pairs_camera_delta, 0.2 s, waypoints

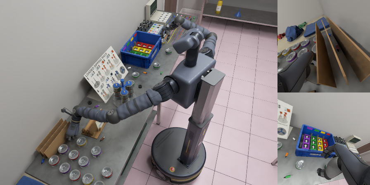R 227 -468 1761, -3 72 69, -63 -55 54, 42, tips 15 18 125, 24 75 126, 6 75 125, -10 40 66, -22 39 60. L -488 317 1477, -17 63 76, 24 -72 65, 28, tips 15 -24 125, 24 -68 126, 7 -67 126, -10 -40 67, -22 -39 60. Base. Camera 1305, -4 -67 -74

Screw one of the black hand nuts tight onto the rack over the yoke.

R: grip=+1 thumb thumb_x=+0 thumb_y=+0 thumb_z=+0 index index_x=+0 index_y=+1 index_z=+0 middle middle_x=+0 middle_y=+0 middle_z=+0 ring ring_x=+0 ring_y=+0 ring_z=+0 little little_x=+0 little_y=+0 little_z=+0 | L: position x=+0 y=+0 z=+0 grip=-16 thumb thumb_x=+2 thumb_y=-10 thumb_z=-3 index index_x=-1 index_y=+5 index_z=-2 middle middle_x=+0 middle_y=+3 middle_z=-2 ring ring_x=+0 ring_y=+0 ring_z=-2 little little_x=+1 little_y=+0 little_z=-1 | base forward=+0 left=+0 turn_left=+0.0
